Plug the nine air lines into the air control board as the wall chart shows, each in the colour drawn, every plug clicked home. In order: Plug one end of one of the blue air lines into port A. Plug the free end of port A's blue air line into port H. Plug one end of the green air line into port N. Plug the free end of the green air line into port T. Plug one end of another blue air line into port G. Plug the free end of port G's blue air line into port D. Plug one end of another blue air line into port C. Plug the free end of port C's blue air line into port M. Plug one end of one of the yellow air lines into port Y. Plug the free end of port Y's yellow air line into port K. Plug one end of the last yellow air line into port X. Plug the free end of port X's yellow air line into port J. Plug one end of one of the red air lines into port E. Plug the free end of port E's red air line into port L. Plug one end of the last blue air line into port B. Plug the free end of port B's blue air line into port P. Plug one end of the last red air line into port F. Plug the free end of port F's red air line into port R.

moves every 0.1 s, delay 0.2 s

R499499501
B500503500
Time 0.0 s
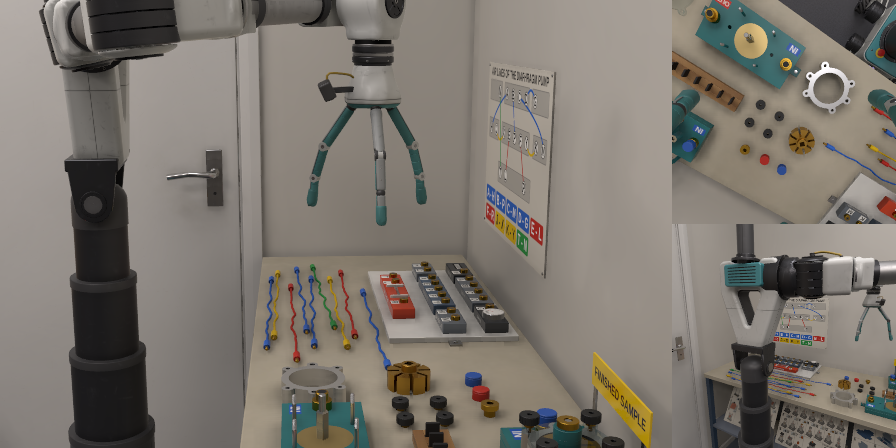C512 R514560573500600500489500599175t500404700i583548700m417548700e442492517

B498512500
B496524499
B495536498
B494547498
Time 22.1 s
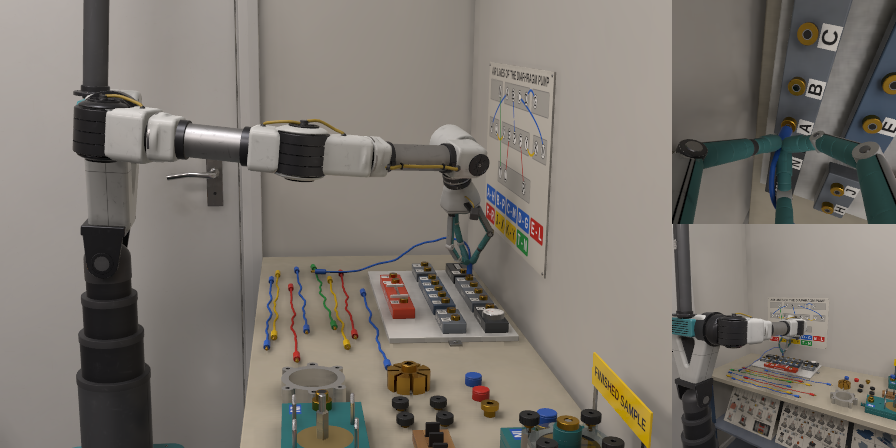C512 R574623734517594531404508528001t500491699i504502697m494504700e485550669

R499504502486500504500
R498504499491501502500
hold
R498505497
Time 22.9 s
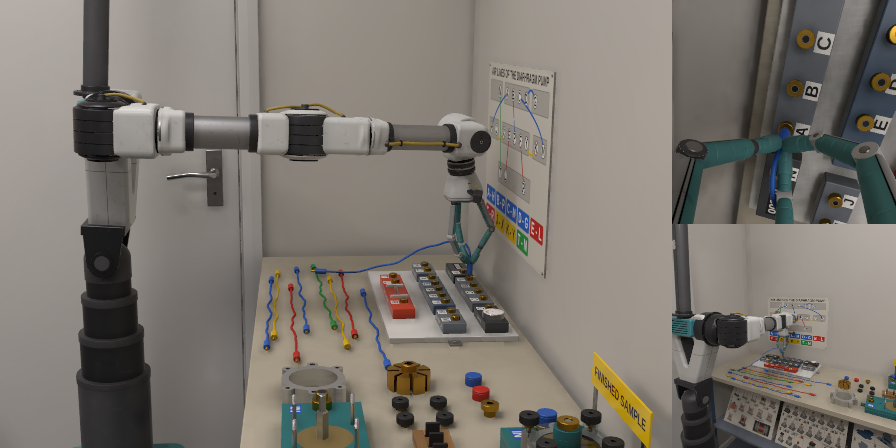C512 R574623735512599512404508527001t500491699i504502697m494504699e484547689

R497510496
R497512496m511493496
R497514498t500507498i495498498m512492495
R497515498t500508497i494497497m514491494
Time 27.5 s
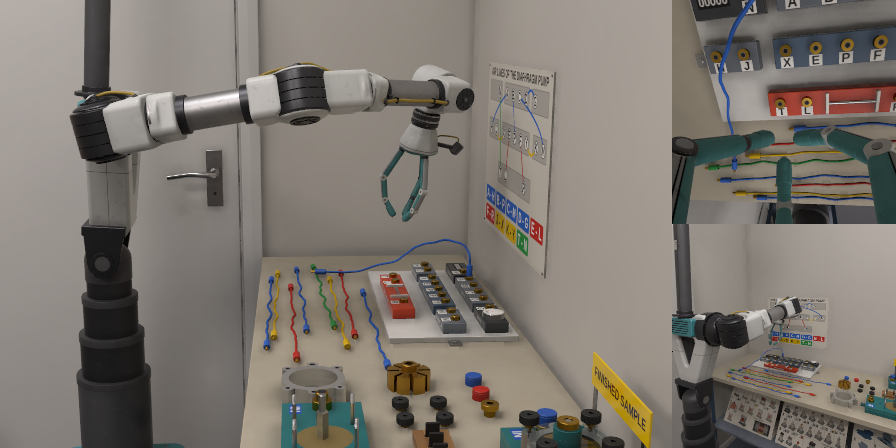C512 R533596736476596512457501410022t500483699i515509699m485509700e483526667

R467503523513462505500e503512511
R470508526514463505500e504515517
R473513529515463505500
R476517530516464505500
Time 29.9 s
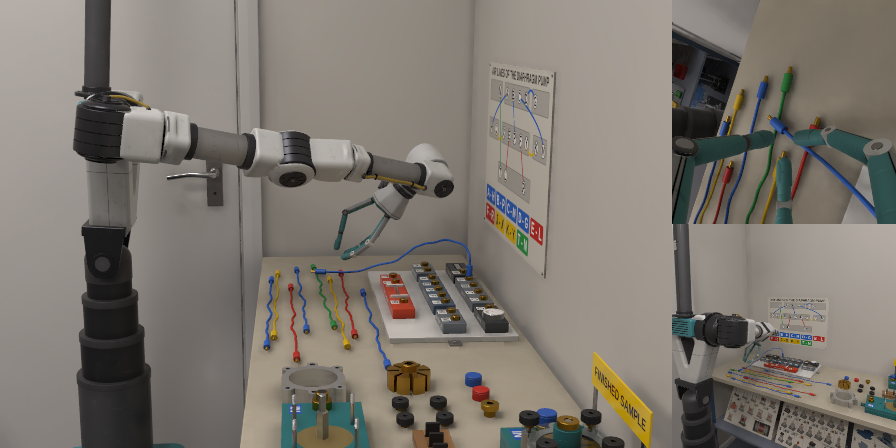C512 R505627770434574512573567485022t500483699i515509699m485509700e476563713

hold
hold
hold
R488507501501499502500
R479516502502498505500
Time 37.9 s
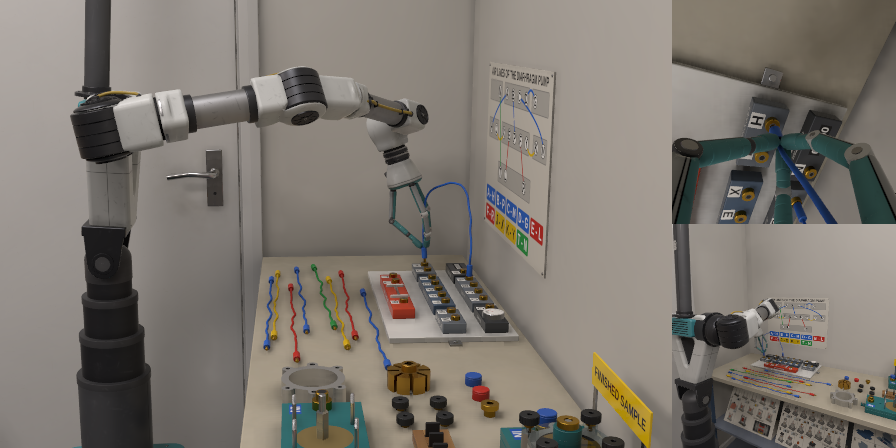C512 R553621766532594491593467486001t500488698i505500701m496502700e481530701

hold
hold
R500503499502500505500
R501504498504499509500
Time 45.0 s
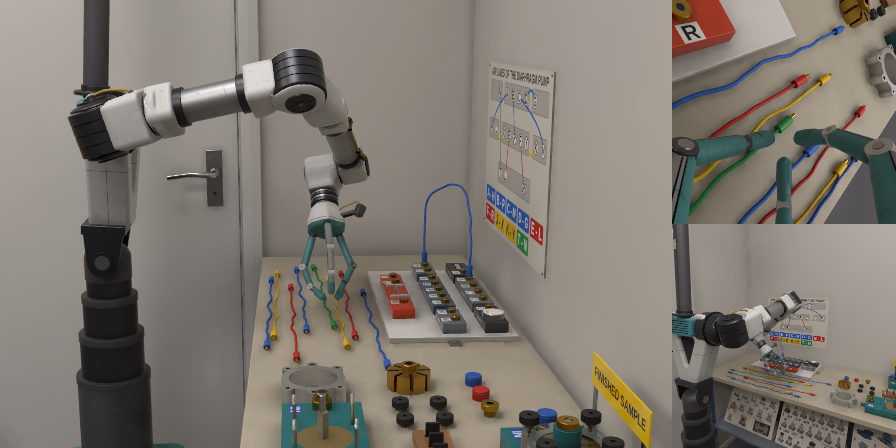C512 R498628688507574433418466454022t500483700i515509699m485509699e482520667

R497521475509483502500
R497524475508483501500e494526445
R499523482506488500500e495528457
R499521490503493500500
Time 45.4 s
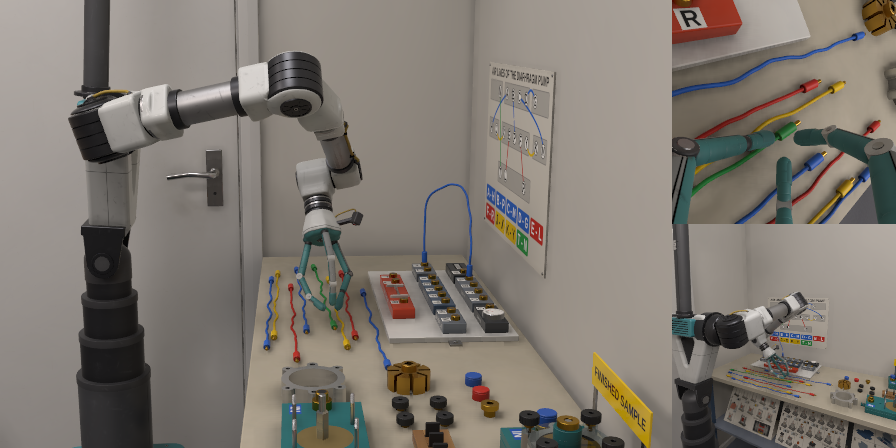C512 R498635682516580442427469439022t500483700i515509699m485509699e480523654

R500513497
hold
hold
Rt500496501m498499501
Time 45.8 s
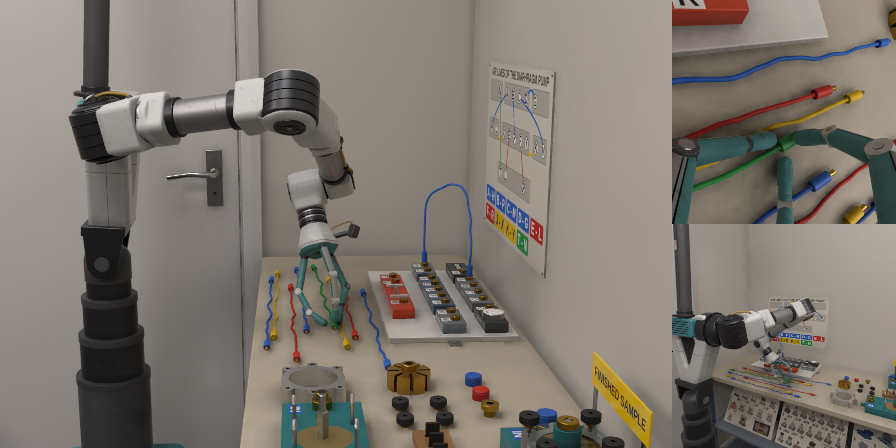C512 R499639679520581445431472434019t500486699i515509699m487510699e480528648

Rt500495501
Rt500494502m497498501
Rt500505502i496498500m508491501
Rt500507503m505490502
Rt500507503m505489502
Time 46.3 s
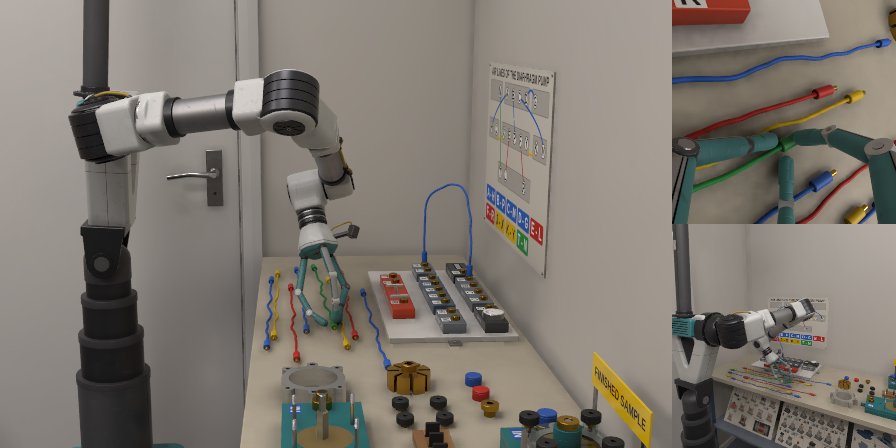C512 R499640679520581445431472434018t500486698i515509699m488510699e480528648

Rm504488500
Rt500500501m504487497
Rt500496498m502488495
hold
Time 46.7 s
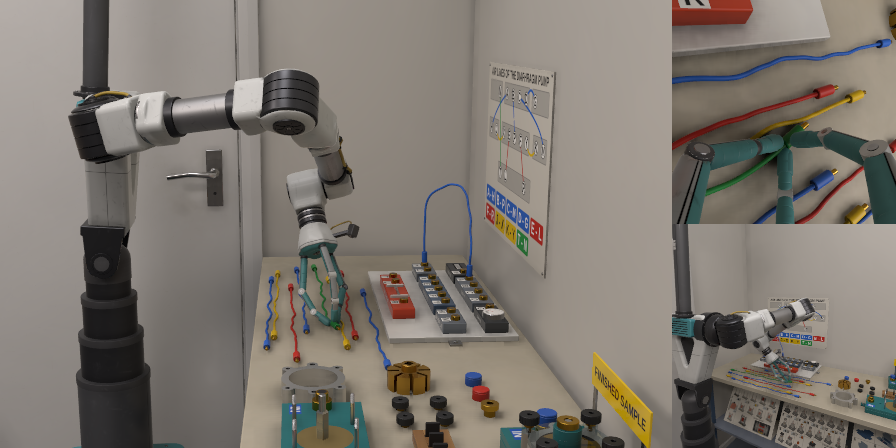C512 R499639680520581445431472433006t500492702i512507699m494504702e480528648

hold
Rm498504499
Rt500497501i498499501m497507499
Rt500496502i497498501m496508499
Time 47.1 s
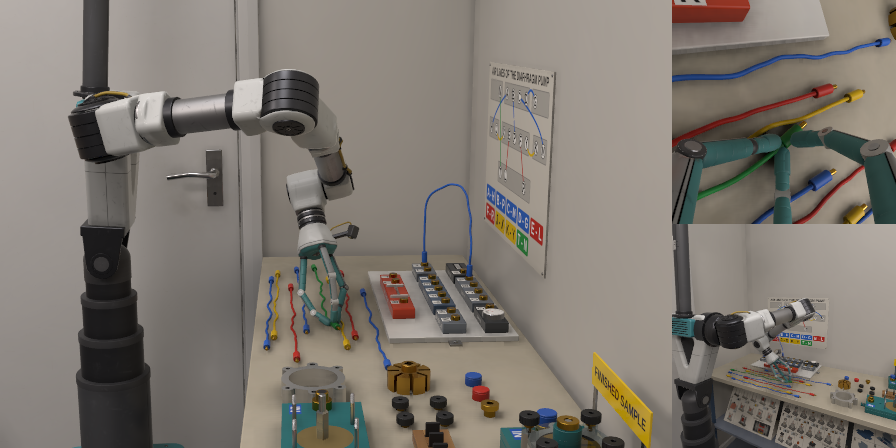C512 R498640679520581445431471434008t500490699i512507699m494502699e480529647

Rt500494503i495496501m498502500
Rt500493504i494494500m501497501
Rt500492503i493493498m502495501
Ri492492496
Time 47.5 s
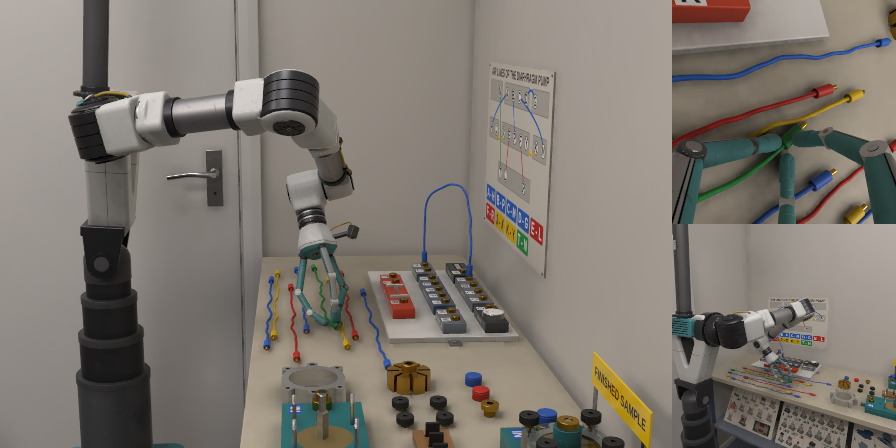C512 R498640679520581445431471434013t500490700i513508701m490509699e480528648

Rt500502499i496497498m502498500
Ri497499499m504497500
Rt500501500i498499499m504497500
Ri499499500m505497500
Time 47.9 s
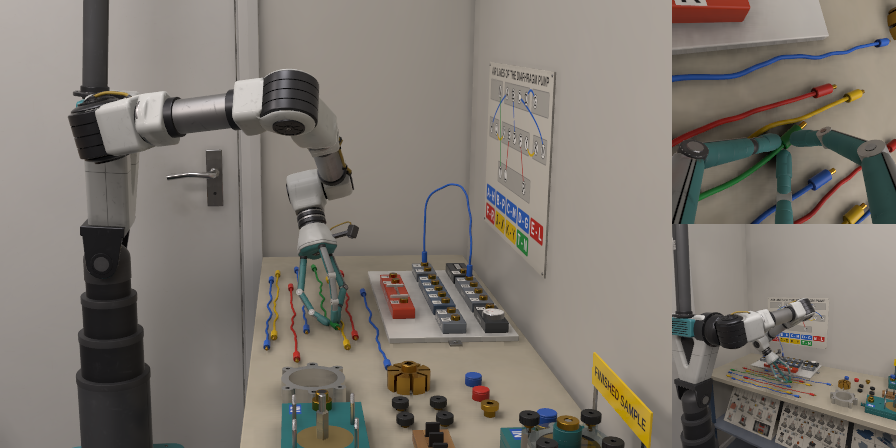C512 R498640679520581445431471434009t500491699i512507700m492505700e480529648

Rt500507498i489494496m510494496
hold
R496499499i489493496
R491490498
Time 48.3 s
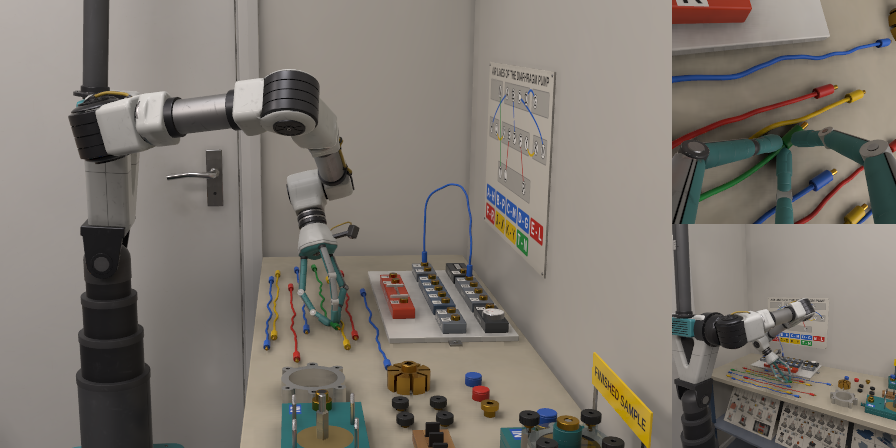C512 R498640679520581445431471433007t500492699i513508700m494504700e480529648

R486479498
R481469498
R482469499t500507498
R488479500i495498499m510494496
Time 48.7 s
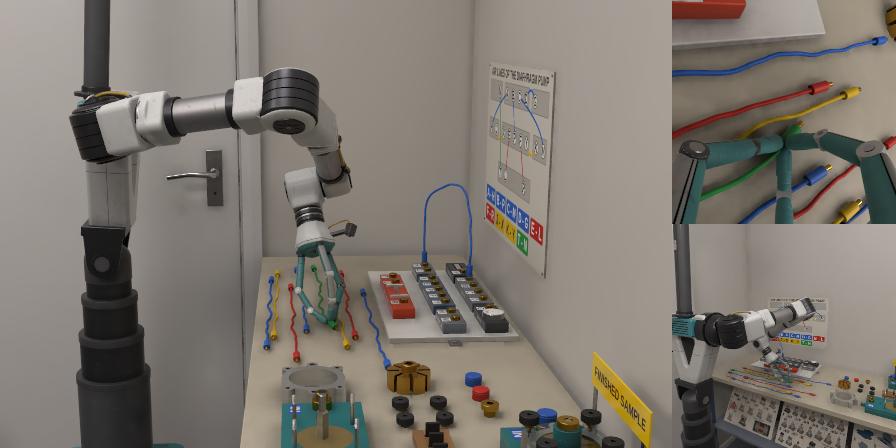C512 R496636679519581445431471433001t500492699i506503697m494504700e479525645

hold
hold
Rt500507497
hold
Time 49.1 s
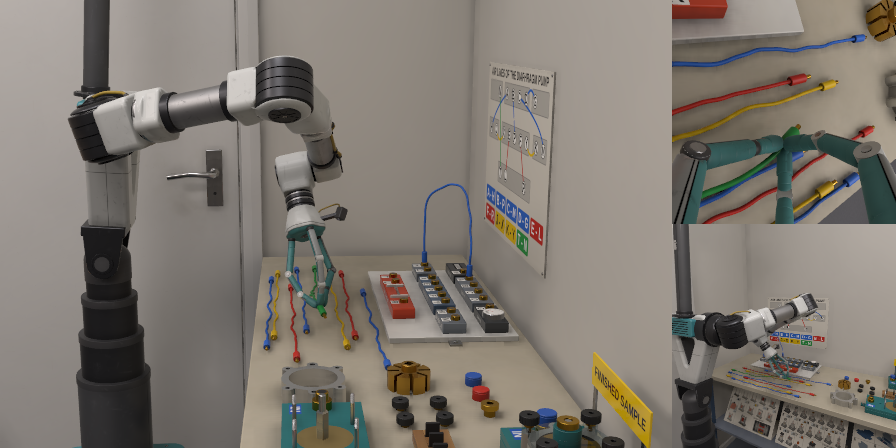C512 R492630678519581445431471433001t500493699i505503698m494504700e477522644

R499498501500501500500
R501495505503504497500
R505491510507507492500
R508486517511511487500
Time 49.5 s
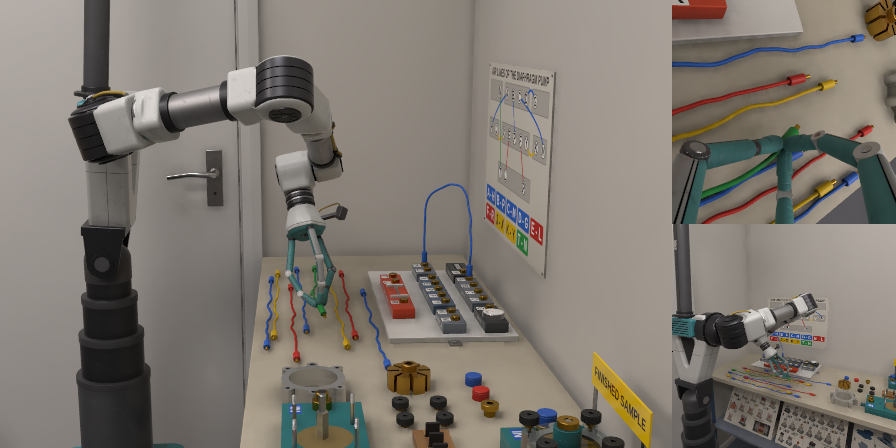C512 R492629678519581445431471434001t500493699i505503698m494504700e477522644

R511482521515515484500
R514478526518518482500
R516475528521521481500e491491485
R517474530523523481500e490489483
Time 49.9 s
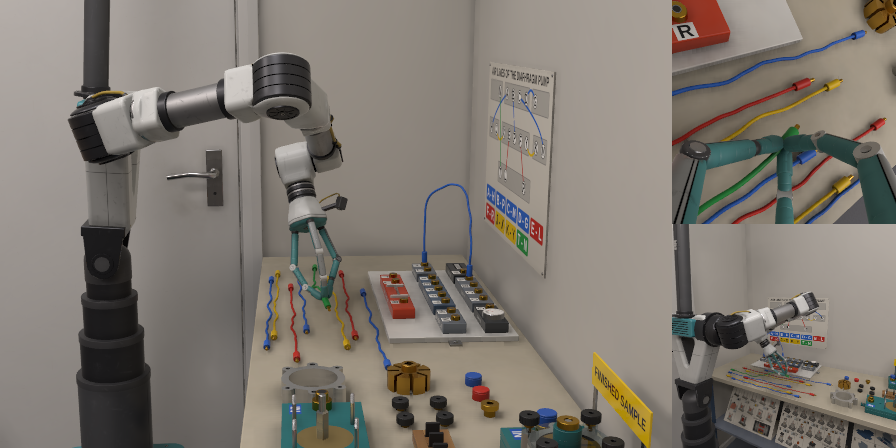C512 R496625684524585453419491442001t500493699i505503698m494504700e475520640

R517473531525524481500
R517474531526524482500
R518474531526524483500
R517474530527524485500
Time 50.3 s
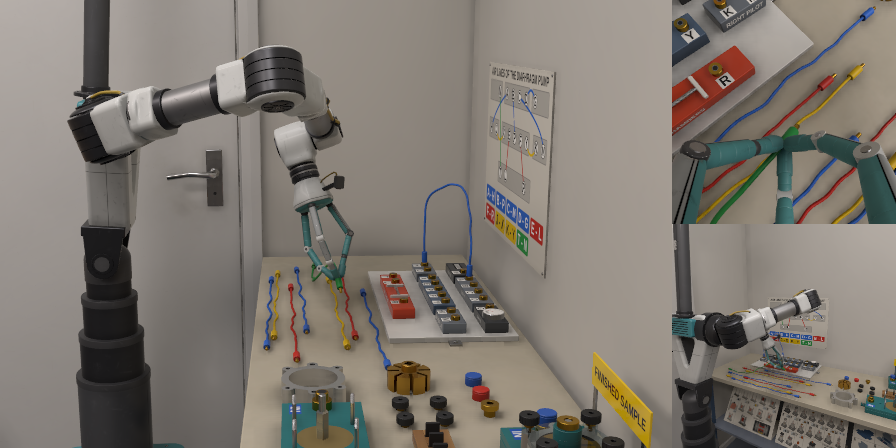C512 R502617695533589469408523467001t500493699i505503698m494504700e472517636

R517474531528524486500
R518474531529524488500
R518475531529524489500
R518475531529524490500e496505489
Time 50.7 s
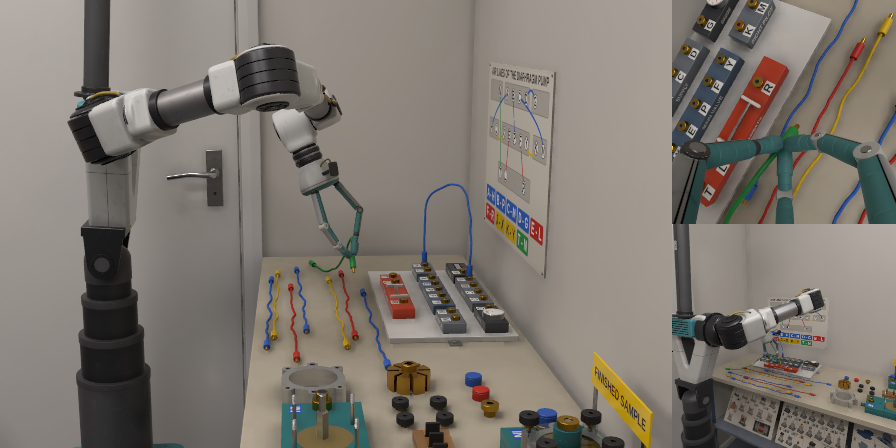C512 R509609707543589487410544504001t500493699i505503698m494504700e470517631

R519475531530523491500e496505490
R524477533531523492500
R530481535531522494500
R539489537527518496500
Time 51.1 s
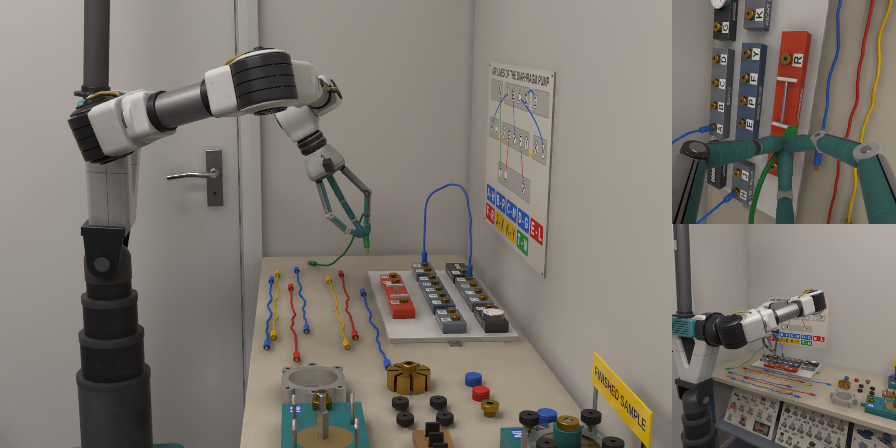C512 R517600718552586504422545544001t500493699i505503698m494504700e470519629

R547497536522514497500
R553506533514508498500e515518521
R557513530507504498500t500501500i501501501m503497499e516517528
R558518528t500506498i495497499m510493496e518518534
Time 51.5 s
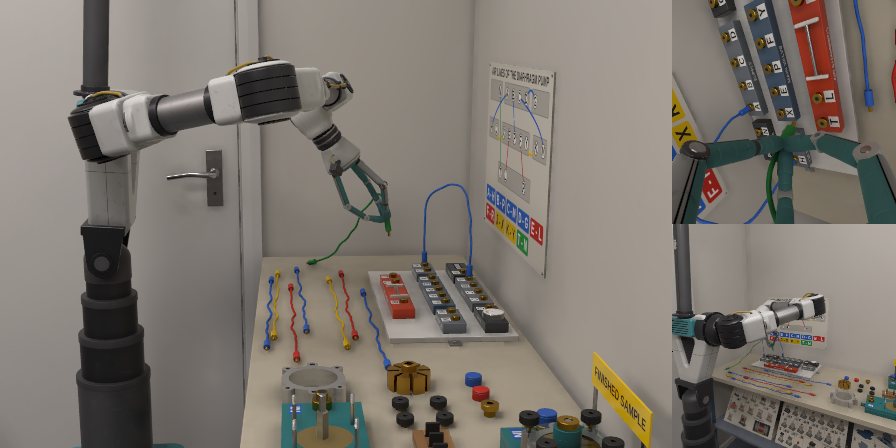C512 R531597731557580518436530570001t500493699i505503698m495505700e474525633

R558518527t500507497i494497498e517519535
R556521526t500509497i492496497m512492495e516522536
R557523524t500507498i494497498m510493496e515522539
R551525522e513523538
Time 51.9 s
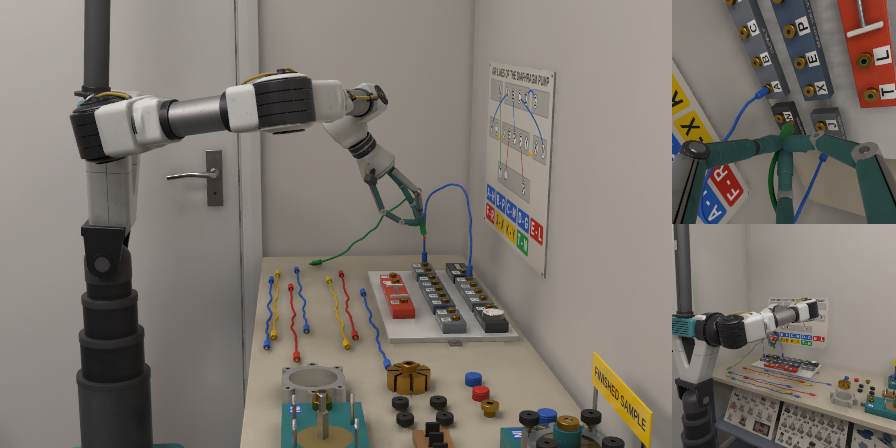C512 R551603740558579519438528573000t500492699i505502698m495505700e480530646

R542527519e510525533
R531527515
R521526510t500508497
R512518505
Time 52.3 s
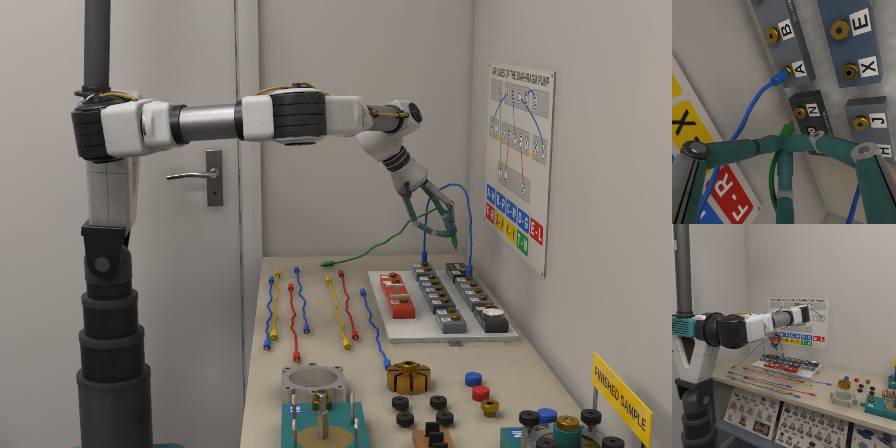C512 R568612748558579519438528573000t500492700i505502698m495505700e483538658

hold
hold
hold
hold
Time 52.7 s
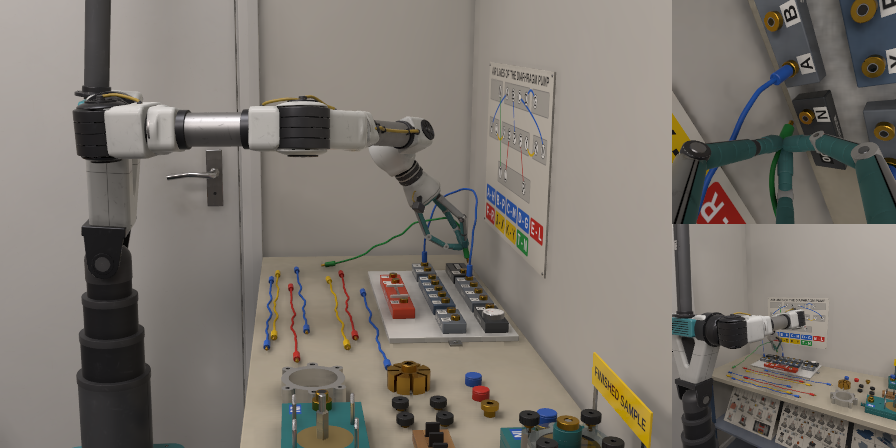C512 R572618749559579520438528573000t500493699i505502698m495505700e484541661

hold
R499499500502500504500
R499500499505500508500
R500502498508500512500
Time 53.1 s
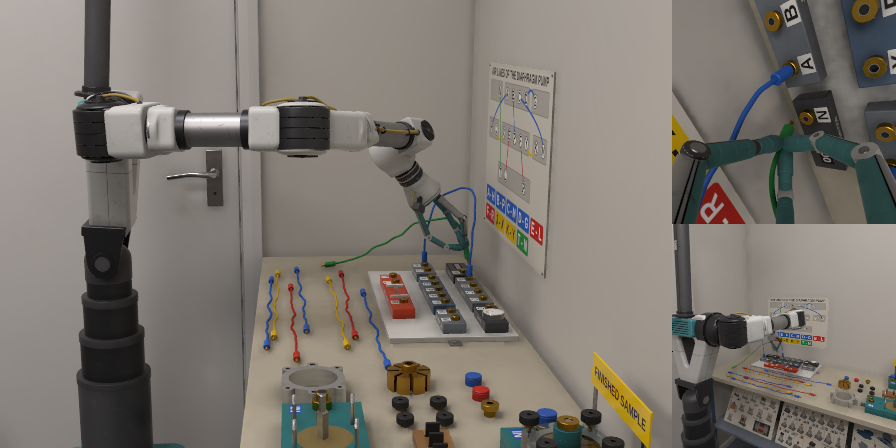C512 R572618749559579520438528573000t500493699i505502698m495505700e484542661

R500503496509500514500
R500502497508500513500
R500501498507500511500
R500502501
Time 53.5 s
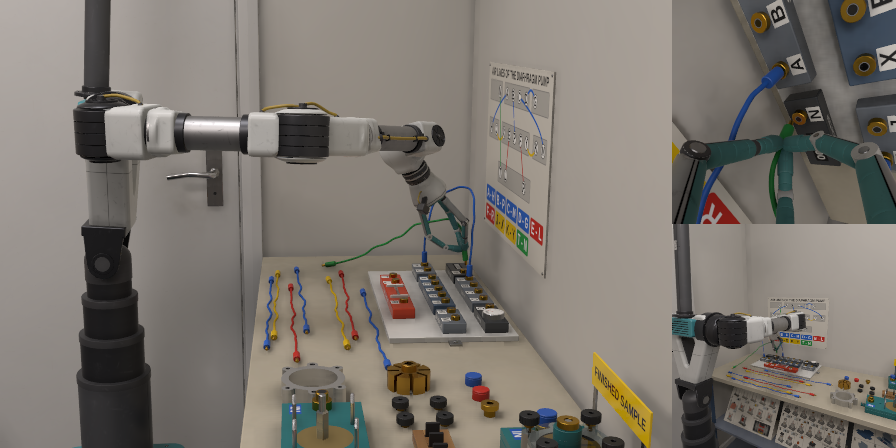C512 R572619749548584526435514575000t500493699i505502698m495505700e484546659

R501503502
R501504504
R501503504
R500503503500500500500
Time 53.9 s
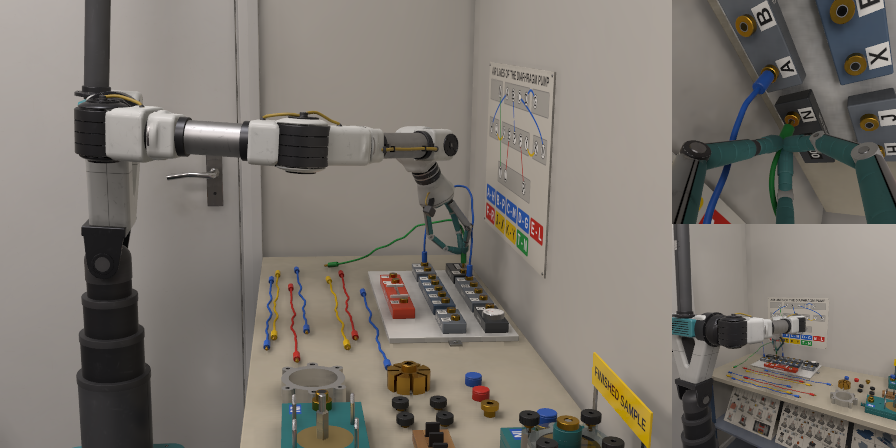C512 R572621749541586530434505575000t500493699i505502698m495505700e484549660

R498504501
R498504500
hold
hold
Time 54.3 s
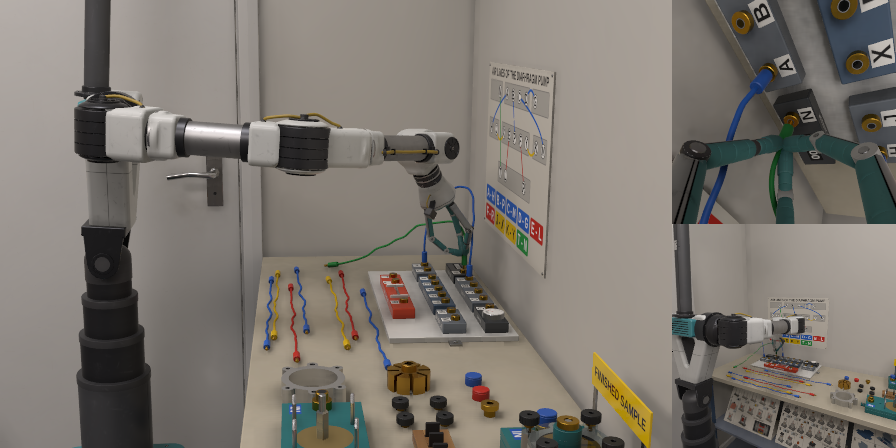C512 R572622750541586531434505575000t500493699i504502698m495505700e484549660

hold
R500502501494500504500
R501503502489499508500
R502503505486499510500
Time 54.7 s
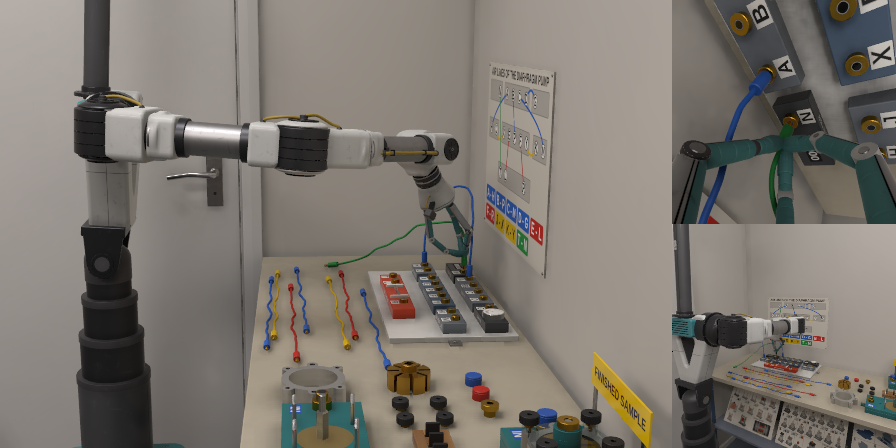C512 R572622749540587530434505575000t500493699i504502698m495505700e484549661

R502503506484499511500
R502503505484499512500
R501503505484499511500
R499503503488499508500
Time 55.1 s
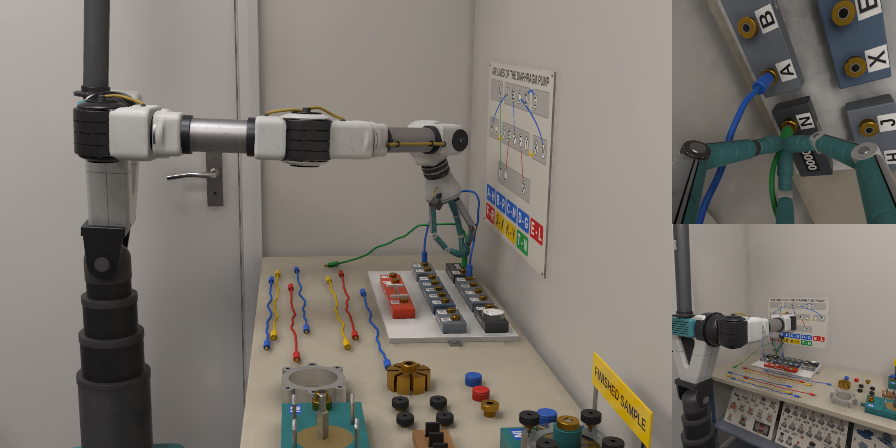C512 R573622750529594516432509573000t500493699i504502698m494505700e485547680

hold
hold
hold
hold
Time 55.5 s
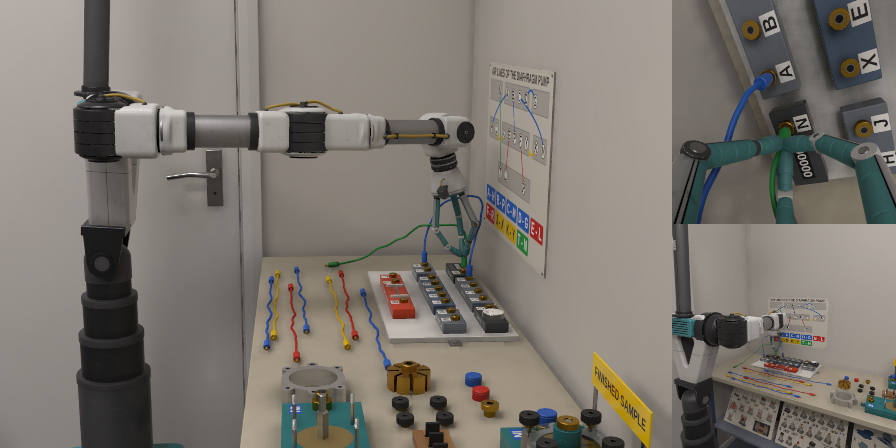C512 R573622751523597507430511571000t500493699i504502698m494505700e483546694

hold
hold
R498504497
R498505496
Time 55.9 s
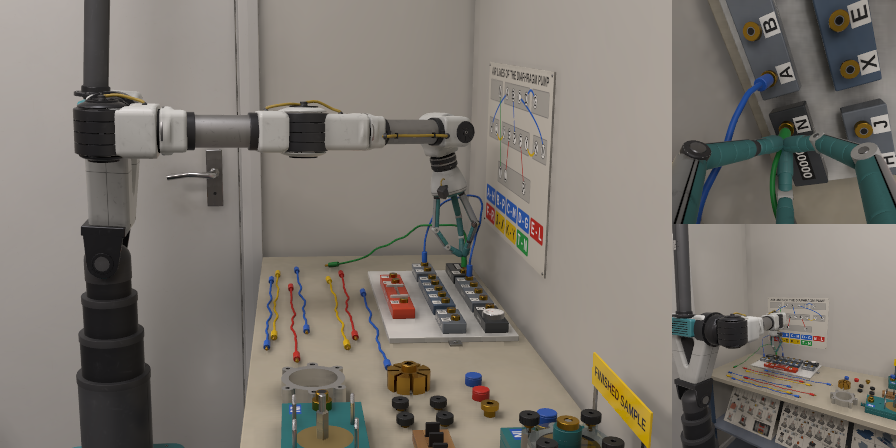C512 R573622751523597507430511571000t500493699i504502698m494505700e483546693

R498508496
R498511497
R498513498m511492495
R498514499t500508497i493496497m513491494
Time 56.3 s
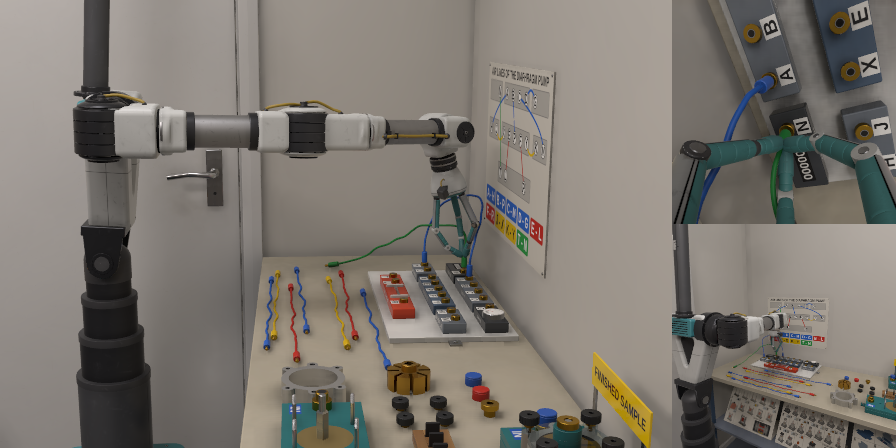C512 R573623750523597507431512571000t500493699i504502698m494505700e484547693

R498515499t500509497i492495497m514490494
Rt500511496i490494496m515489493
R498509498t500512496i489494495m517488492
R498506498t500513496i488493495m518488492
